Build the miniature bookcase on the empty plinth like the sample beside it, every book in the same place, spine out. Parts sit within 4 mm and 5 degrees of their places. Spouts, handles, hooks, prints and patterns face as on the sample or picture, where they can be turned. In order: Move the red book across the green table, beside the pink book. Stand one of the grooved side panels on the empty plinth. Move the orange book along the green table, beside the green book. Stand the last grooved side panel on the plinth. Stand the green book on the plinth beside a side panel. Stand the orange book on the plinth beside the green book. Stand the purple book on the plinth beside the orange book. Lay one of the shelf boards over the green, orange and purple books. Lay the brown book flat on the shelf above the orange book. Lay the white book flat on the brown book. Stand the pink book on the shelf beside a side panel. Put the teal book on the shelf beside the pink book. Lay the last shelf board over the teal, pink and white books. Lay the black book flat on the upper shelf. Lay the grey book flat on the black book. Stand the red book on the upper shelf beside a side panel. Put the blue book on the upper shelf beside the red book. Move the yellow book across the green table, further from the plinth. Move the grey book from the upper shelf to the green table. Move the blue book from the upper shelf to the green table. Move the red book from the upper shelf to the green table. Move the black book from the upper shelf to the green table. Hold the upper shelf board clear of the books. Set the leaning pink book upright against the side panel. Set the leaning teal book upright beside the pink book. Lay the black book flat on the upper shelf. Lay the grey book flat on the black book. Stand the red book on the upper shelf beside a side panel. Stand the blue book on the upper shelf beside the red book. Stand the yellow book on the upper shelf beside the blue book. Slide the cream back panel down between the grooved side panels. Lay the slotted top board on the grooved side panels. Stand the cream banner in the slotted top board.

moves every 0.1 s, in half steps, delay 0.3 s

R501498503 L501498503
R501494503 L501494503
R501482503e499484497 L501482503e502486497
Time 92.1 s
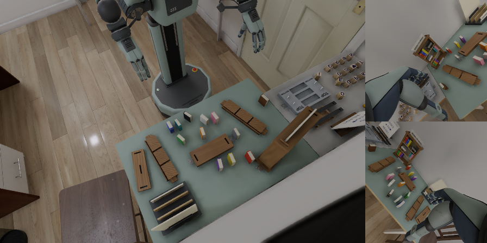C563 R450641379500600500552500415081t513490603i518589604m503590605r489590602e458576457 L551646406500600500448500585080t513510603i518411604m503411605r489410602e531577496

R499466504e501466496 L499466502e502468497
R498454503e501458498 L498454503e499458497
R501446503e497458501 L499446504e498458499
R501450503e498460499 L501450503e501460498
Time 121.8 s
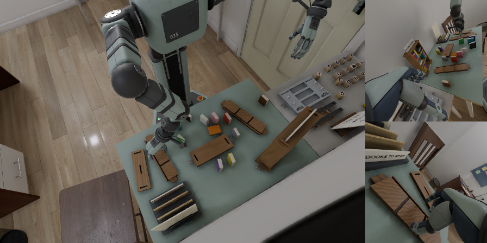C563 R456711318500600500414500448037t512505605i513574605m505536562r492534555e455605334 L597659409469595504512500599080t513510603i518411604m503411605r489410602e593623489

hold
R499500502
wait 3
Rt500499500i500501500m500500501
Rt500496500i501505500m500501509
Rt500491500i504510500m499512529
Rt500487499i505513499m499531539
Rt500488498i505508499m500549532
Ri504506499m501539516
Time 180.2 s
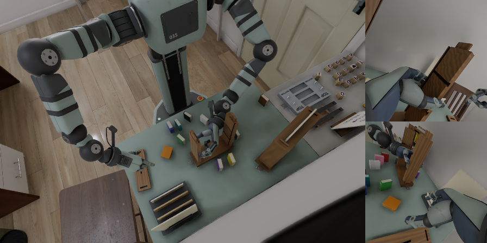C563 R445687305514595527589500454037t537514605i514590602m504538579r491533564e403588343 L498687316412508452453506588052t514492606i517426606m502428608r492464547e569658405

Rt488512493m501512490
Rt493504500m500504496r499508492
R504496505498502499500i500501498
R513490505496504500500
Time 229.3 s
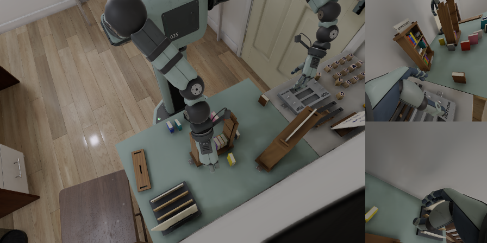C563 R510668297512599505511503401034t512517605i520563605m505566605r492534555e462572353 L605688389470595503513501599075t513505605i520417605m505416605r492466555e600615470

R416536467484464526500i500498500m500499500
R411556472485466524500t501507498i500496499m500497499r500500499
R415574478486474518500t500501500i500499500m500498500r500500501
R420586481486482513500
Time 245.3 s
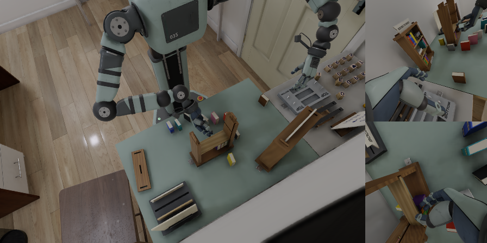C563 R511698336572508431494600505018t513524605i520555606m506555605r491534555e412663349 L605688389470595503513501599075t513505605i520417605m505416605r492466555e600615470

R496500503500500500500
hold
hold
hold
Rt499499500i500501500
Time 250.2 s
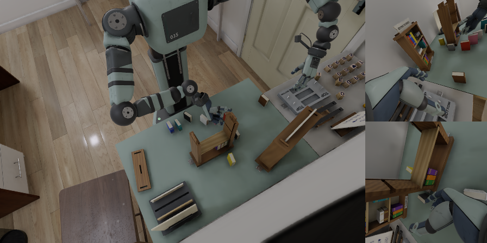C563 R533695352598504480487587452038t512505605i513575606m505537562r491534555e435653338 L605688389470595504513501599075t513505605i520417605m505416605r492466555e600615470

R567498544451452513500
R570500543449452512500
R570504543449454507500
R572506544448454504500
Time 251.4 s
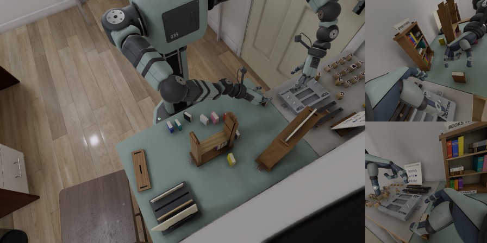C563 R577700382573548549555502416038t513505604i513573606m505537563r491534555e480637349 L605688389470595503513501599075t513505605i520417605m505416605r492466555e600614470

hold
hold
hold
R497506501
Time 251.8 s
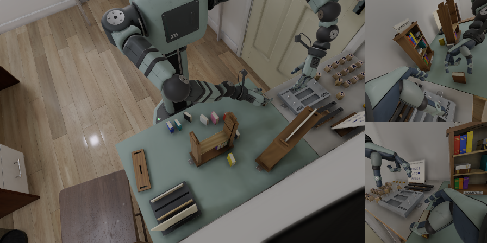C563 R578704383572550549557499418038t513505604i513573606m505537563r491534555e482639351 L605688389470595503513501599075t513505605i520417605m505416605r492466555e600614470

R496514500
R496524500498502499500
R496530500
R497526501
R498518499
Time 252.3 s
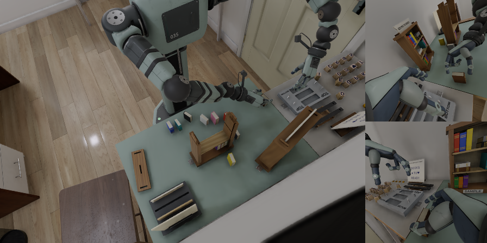C563 R578706383572550549557499417038t513505604i513573606m505537563r491534555e482640352 L605688389470595503513501599075t513505605i520417605m505416605r492466555e600614470

hold
R497500501
hold
hold
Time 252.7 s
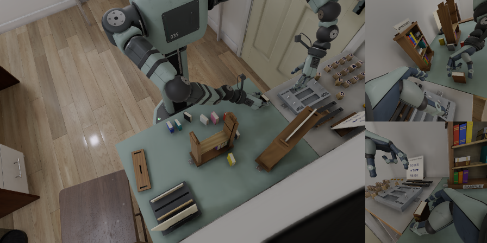C563 R578712383572550548556499417038t513505604i513573606m505537563r491534555e483645354 L605688389470595503513501599075t513505605i520417605m505416605r492466555e600614470

Rt500503500i500499500
Rt500506500i500496500
hold
Rt500505500i500496500
Rt500504500i500496500
Rt500504500i500496500
Ri500495500
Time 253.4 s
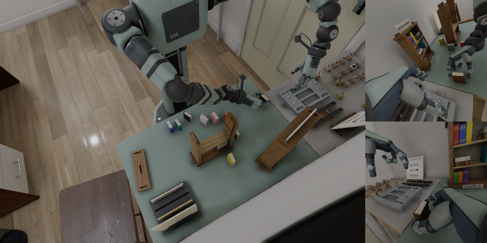C563 R578712383572550548556499417032t513509604i513570606m505537563r491534555e483645355 L605688389470595503513501599075t513505605i520417605m505416605r492466555e600614470

Rt500504500i500495500
Rt500504500i500494500
Rt500503500i500497500
Rt500507499i501492499m500500498r500500499
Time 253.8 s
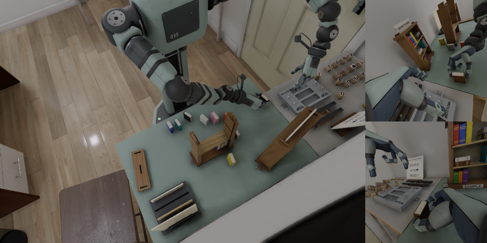C563 R578712383572550548556499417025t513513604i513566606m505537563r491534555e483645355 L605688389470595503513501599075t513505605i520417605m505416605r492466555e600614470

Rt501512498i502488498m500500497r500500497
Rt501513497i502487497
Rt501514497i501486497m500500497
R497496501m500500497r500500498
R496488500t501514498r500500498
R492476498499500502500m500500497r500500498
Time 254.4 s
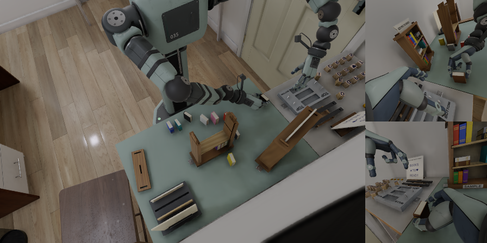C563 R578712383572550548556499417023t513515604i513563605m505537560r491534553e483645355 L605688389470595503513501599075t513505605i520417605m505416605r492466555e600614470

R477466492497502505500
R457460487497504510500m500500498r500501498
R433454476493506517500m500500498
R412450470491508522500
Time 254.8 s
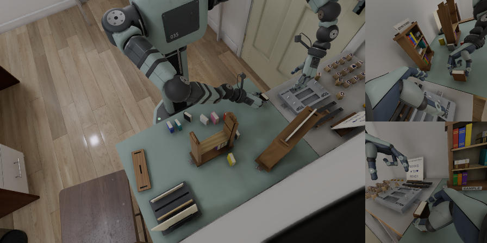C563 R577708382572551548556499417023t513515604i512563605m505537556r491534550e482643353 L605688389470595503513501599075t513505605i520417605m505416605r492466555e600614470

R402448467490510524500m500501498r500501498
R400450468491510525500
R399450465491508527500
R398450462490508528500
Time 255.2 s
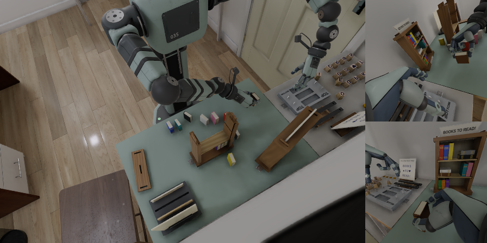C563 R564700377567561542552502414023t513515604i512563605m505537554r491535549e474630343 L605688389469595503513501599075t513505605i520417605m505416605r492466555e600614470

R400450459490510528500
R400452454487510529500
R406456446486508531500e468424501
R412460436486506531500
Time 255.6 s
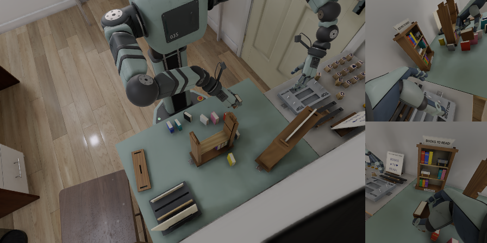C563 R539688368555577532544505411023t513515604i512563605m505538553r491536547e460617335 L605688389470595503513501599075t513505605i520417605m505416605r492466555e600615470

R431472430484504530500
R452484423483500527500
R485500417485494524500
R508514416484490521500
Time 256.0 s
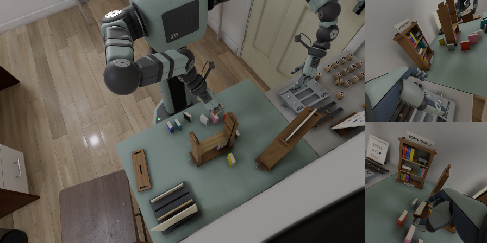C563 R520680355538590520539504408023t513515604i512563605m505538553r491536547e451601334 L605688389469595503513501599075t513505605i520417605m505416605r492466555e600615470

R517524423486490518500e499524493
R521528439489490512500
R518526462494494508500
R512520486
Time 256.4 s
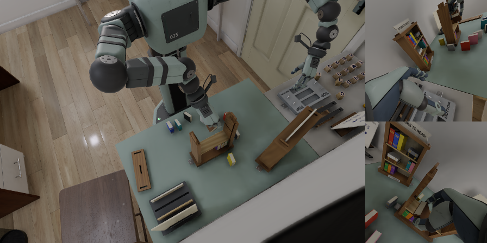C563 R516680339523597511542501409023t513515604i512563605m505538553r491536547e445597334 L605688389470595503513501599075t513505605i520417605m505416605r492466555e600615470

R506510497498500499500
R500502500
hold
hold
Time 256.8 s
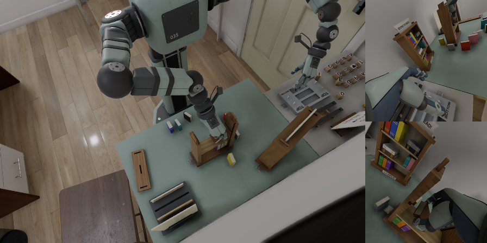C563 R521686330516598508546499411023t513515604i512563605m505538553r491536547e447602333 L605688389470595503513501599075t513505605i520417605m505416605r492466555e600615470

hold
R501504503502500501500
R505508503503498504500
R505512503
R504516502
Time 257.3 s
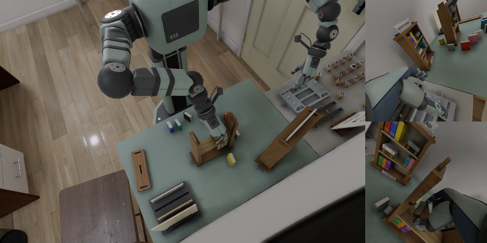C563 R521687330516598507546499411023t513515604i512563605m505538553r491536547e447602333 L605688389470595503513501599075t513505605i520417605m505416605r492466555e600615470

R504516505500500500500
R504516505
R504518505
R503518504
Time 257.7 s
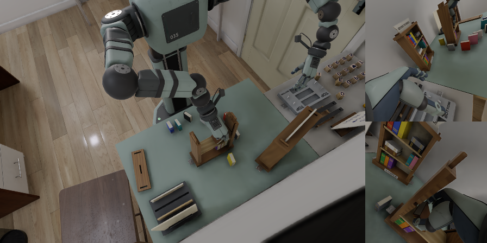C563 R523690330514599508547501412023t513515604i512563605m505538553r491536547e450604333 L605688389470595503513501599075t513505605i520417605m505416605r492466555e600615470

R501516503
R501514503
R499508502
hold
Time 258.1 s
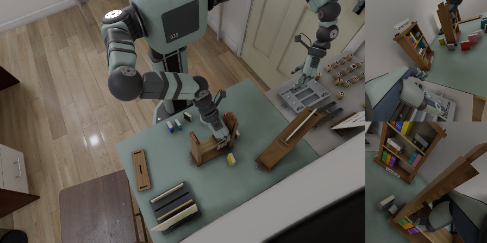C563 R524693331514599508547501412023t513515604i512563605m505538553r491536547e452606333 L605688389470595503513501599075t513505605i520417605m505416605r492466555e600615470

Rt500514497r500501500
hold
R497500501
hold
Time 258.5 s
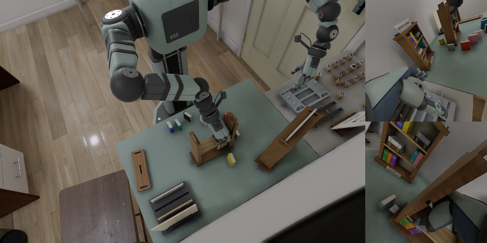C563 R524695331514599508547501412023t513515604i512563605m505538553r491536547e453608333 L605688389470595503513501599075t513505605i520417605m505416605r492466555e600615470

hold
Rt500507499i501493499
Rt501500500i500499500
Rt500499500i500501500
Ri500501500
Rt500499500i500501500
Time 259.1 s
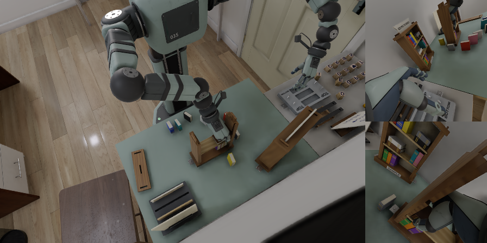C563 R524695331514599508547501412024t512514604i512563605m505538553r491537547e453608333 L605688389470595503513501599075t513505605i520417605m505416605r492466555e600615470

Ri500501500
Rt500495500i500505500
Rt500493500i500508500m500499504r500499504
Rm500498506
Rm500499506r500499504
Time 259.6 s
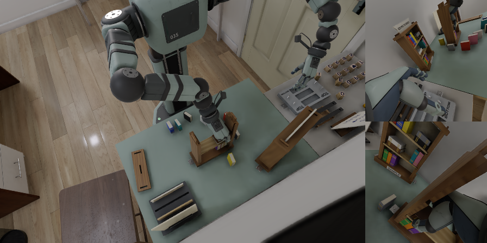C563 R524696331514599508547501412027t512512604i512565605m505538553r491537547e453608333 L605688389470595503513501599075t513505605i520417605m505416605r492466555e600615470

Rm500500505r500499504
Rm500500504r500499504
R497494501r500499503
R496484500r500499502
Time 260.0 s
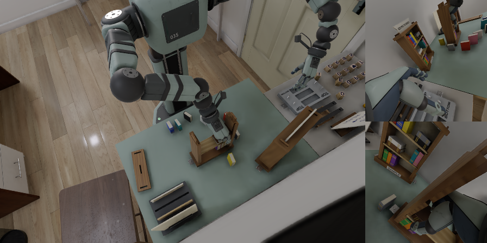C563 R524696331514599508547501412036t512506604i512573605m505536559r491535551e453608333 L605688389470595503513501599075t513505605i520417605m505416605r492466555e600615470

R494474503498500499500
R490472511494502499500
R481480524483504498500
R470492541471506494500e551502515
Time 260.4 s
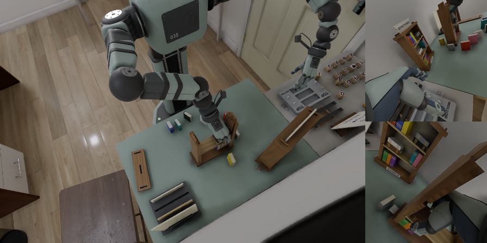C563 R524693331514599508547501412037t512505604i512573605m505536562r491534555e453607333 L605688389470595503513501599075t513505605i520417605m505416605r492466555e600615470

R467500550470504493500e578506527
R471506550477498497500e590498540
R472510549482494500500e597494555
R471512550484492501500e617488586
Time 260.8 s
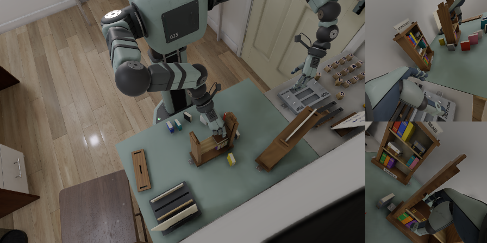C563 R520690336516599496544489411037t512505604i512573605m505536562r491534555e458604335 L605688389470595503513501599075t513505605i520417605m505416605r492466555e600615470

R468518558489486503500e612484597
R464530569500474509500e581494583
R464542565505470512500e546514546
R472546549505474512500
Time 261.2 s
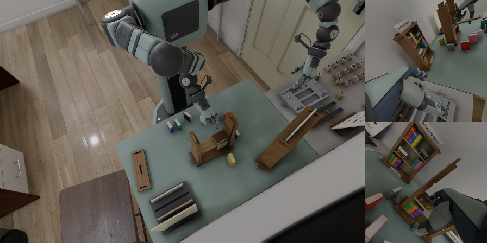C563 R514693348518596480549474417037t512505604i512573605m505536562r491534555e480602348 L605688389470595504513501599075t513505605i520417605m505416605r492466555e600615470

R481544533505484507500
R490532515503494504500e493532483
R496518507502498501500e490524481
hold
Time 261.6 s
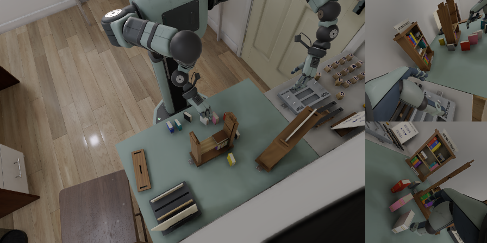C563 R507702360513598486567481428037t512505604i512573605m505536562r491534555e492605360 L605688389470595503513501599075t513505605i520417605m505416605r492466555e600615470

R496500503
hold
hold
R496500503
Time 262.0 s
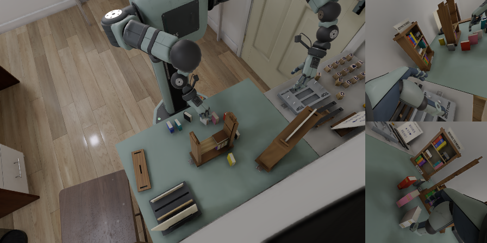C563 R507706361513598487568482429037t512505604i512573605m505536562r491534555e492610358 L605688389470595504513501599075t513505605i520417605m505416605r492466555e600615470

R496506503
R496514503
R496524503
R497530501
R497526501e496524491
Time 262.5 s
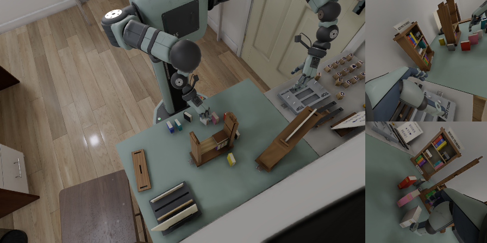C563 R507706361513598487568482429037t512505604i512573605m505536562r491534555e492611358 L605688389470595503513501599075t513505605i520417605m505416605r492466555e600615470

R495518502e493522487
R495508502e494512490
Re498502495
hold
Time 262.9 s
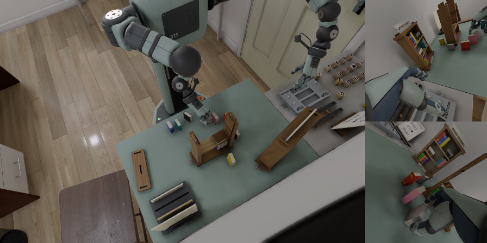C563 R507712361513598487568482429037t512505604i512573605m505536562r491534555e491616357 L605688389470595503513501599075t513505605i520417605m505416605r492466555e600615470

hold
hold
hold
Rt500504500i500497500
Rt500505500i500495500
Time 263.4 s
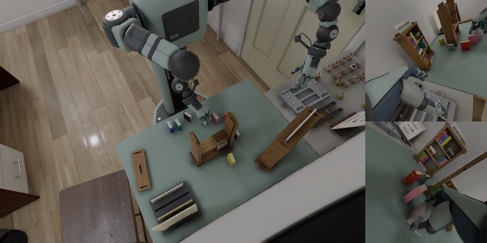C563 R507713361513598487568482429037t512505604i512573605m505536562r491534555e490618356 L605688389470595503513501599075t513505605i520417605m505416605r492466555e600615470

hold
Rt500504500i500495500
Rt500504500i500495500
Rt500504500i500495500
Rt500504500i500495500
Rt500504500i500497500
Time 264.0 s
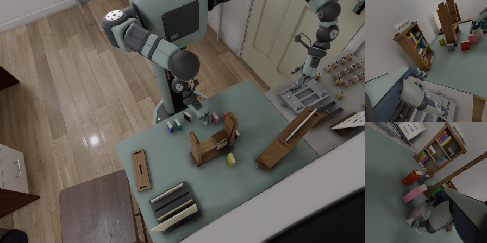C563 R507713361513598487568482429030t512510604i512568605m505536562r491534555e490618356 L605688389470595503513501599075t513505605i520417605m505416605r492466555e600615470

Rt501503500i501496500
Rt501508499i502491499m500500498r500500498
Rt501512498i502487497m500500497
Rr500500497
Rt501514498i501486497m500500497
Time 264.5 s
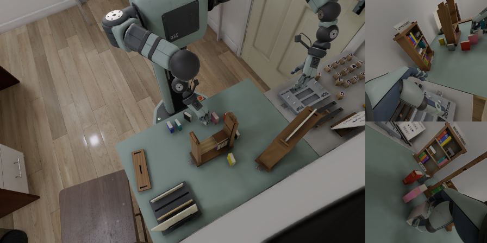C563 R507713361513598487568482429025t513513605i512564606m505536562r491534555e490618356 L605688389470595503513501599075t513505605i520417605m505416605r492466555e600615470

Ri501487498m500500497r500500498
R496492503r500500498
R497482501m500500497r500500498
R499466493502506496500
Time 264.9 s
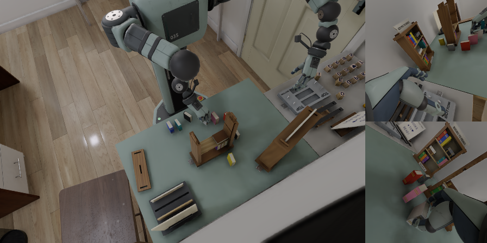C563 R507713361513598487568482429023t513513604i513562605m505536558r491534552e490618356 L605688389470595503513501599075t513505605i520417605m505416605r492466555e600615470

R503450481508512489500m500500497r500501498
R506434467517516480500
R509424453524522472500
R512424447527524466500m500501499r500501498e341414424
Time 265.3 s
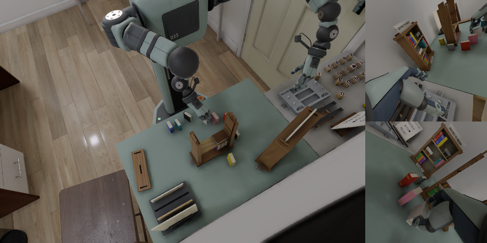C563 R507708359514598489566482427023t513513604i513562605m505536555r491534550e490614355 L605688389469595503513501599075t513505605i520417605m505416605r492466555e600615470

R513434450528520467500e334450438
R514440451527518466500e347480456
R516450448528516463500
R519464438533514459500
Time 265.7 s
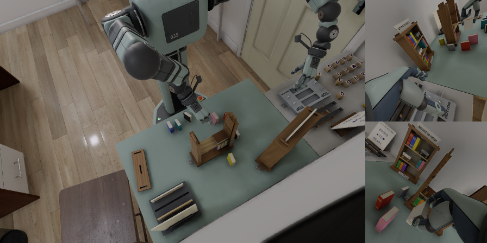C563 R511693349534594502549484414024t513513604i513562605m505537553r491535548e465595341 L605688389470595503513501599075t513505605i520417605m505416605r492466555e600615470

R517476432535512455500
R514492439529510461500
R512506455519506472500
R510516476510502485500
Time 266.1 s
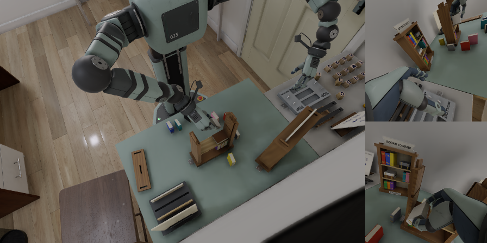C563 R516682337560578516535493407024t513513604i513562605m505537553r491535547e434596333 L605688389470595503513501599075t513505605i520417605m505416605r492466555e600615470

R506516492
R503508499
hold
hold
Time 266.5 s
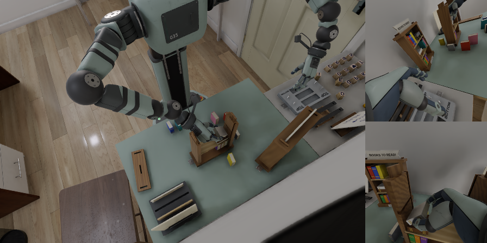C563 R519683328573564523531499405024t513513604i513562605m505537553r491535547e426605331 L605688389470595504513501599075t513505605i520417605m505416605r492466555e600615470

hold
hold
R502506501499500497500
R504512500500498496500
R503516499502498496500
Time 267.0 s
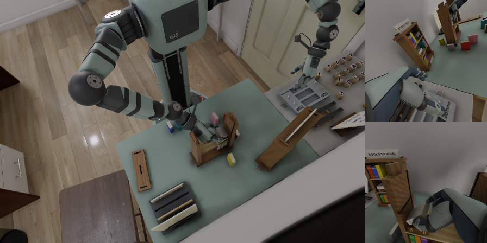C563 R519684328573564523531499405024t513513604i513562605m505537553r491535547e426606331 L605688389470595503513501599075t513505605i520417605m505416605r492466555e600615470

R498518499
R492518498501500498500
R489518499
R488520501
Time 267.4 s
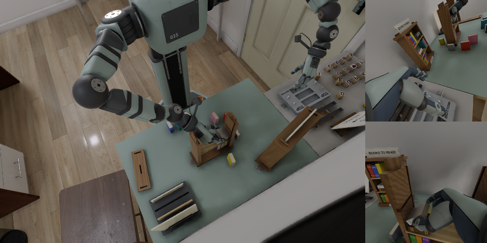C563 R520686328574563524532499405024t513513604i513562605m505537553r491535547e428609330 L605688389470595503513501599075t513505605i520417605m505416605r492466555e600615470

R493518501
R496510500
hold
hold
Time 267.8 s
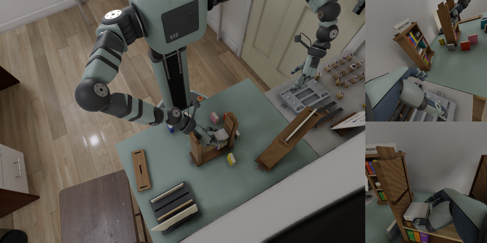C563 R519691328574562524532499405024t513514605i513562605m505537553r491535547e427613330 L605688389470595503513501599075t513505605i520417605m505416605r492466555e600615470

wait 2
Lt500501500i500499500m500501500
Lt500502500i498498500m499512499
Lt500504499i496496499m499535486
Lt500504499i494496499m500544467
Lt500504499i495497499m500533461
Lm501514470
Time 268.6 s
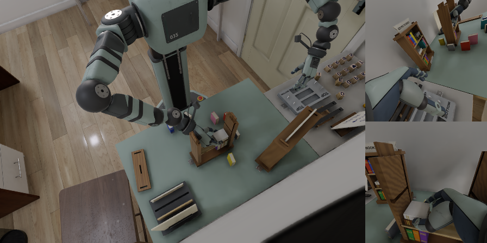C563 R519692328574562524532499405024t514514605i513562605m505537553r491535547e428614330 L605688389470595503513501599076t513506605i520416605m505419605r492466555e600615470

hold
Li499500500
hold
Rt500507499i500493499 Lt500497501i500503501
